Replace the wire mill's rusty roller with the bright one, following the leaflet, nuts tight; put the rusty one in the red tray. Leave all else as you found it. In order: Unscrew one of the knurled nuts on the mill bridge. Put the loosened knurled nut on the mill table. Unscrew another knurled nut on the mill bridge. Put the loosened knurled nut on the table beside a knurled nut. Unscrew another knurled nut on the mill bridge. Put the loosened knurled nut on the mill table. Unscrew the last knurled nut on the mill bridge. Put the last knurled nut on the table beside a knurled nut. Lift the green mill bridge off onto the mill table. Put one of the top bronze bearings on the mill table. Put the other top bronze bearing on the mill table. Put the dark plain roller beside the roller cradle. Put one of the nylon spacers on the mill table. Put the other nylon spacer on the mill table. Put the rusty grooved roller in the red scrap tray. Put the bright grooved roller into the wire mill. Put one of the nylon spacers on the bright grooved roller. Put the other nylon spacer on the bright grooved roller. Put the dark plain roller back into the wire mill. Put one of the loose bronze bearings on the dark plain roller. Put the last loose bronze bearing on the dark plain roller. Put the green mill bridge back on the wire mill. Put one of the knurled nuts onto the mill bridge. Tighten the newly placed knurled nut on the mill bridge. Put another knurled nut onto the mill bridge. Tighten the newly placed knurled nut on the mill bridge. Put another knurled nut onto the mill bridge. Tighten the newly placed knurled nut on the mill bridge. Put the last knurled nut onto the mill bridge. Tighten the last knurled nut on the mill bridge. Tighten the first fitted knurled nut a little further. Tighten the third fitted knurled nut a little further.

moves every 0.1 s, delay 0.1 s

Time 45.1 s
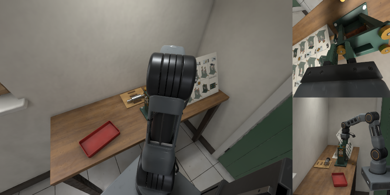C546 R522622379500600500402500482023e506542302 E455546

R498500500500443500500
R498500500500442500500
R498500500500442500500
R498500500500442500500
R498500500500442500500
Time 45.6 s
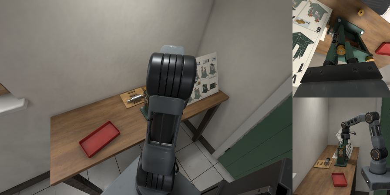C546 R522622380500600501464501407023e506542301 E455546

R498499500500442500500
R497500499499442500500
R497500499499442500500
R497500499499442500500
R498500499499442500500
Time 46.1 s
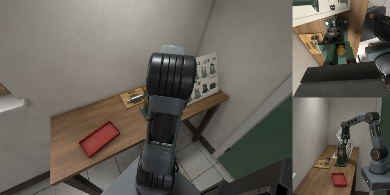C546 R522622380500600501563501422023e506542301 E455546

R498500498499442500500
R498499498499442500500
R498500498499442500500
R499500498499442499500
R499500498499442499500
